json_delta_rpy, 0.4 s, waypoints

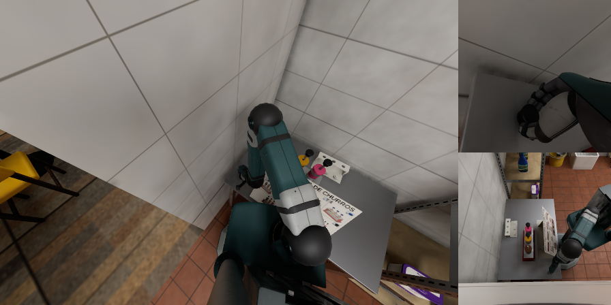R 374 195 25, 0 0 -100, 87 49 0, 31, tips 15 23 124, 24 69 125, 6 69 125. Base. Camera 5 189 931, 49 12 -86, 24 -97 0

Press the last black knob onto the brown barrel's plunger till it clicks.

{"arm": {"position": {"x": 3.3, "y": -5.9, "z": 49.0}, "rotation": {"roll": -0.1, "pitch": -0.1, "yaw": -0.1}, "grip": 0.17, "thumb": {"thumb_x": 0.8, "thumb_y": 15.4, "thumb_z": -3.8}, "index": {"index_x": -1.0, "index_y": -8.4, "index_z": -2.0}, "middle": {"middle_x": 0.0, "middle_y": -7.9, "middle_z": -2.8}}, "base": {"forward": -0.2, "left": 0.0, "turn_left": 0.0}}
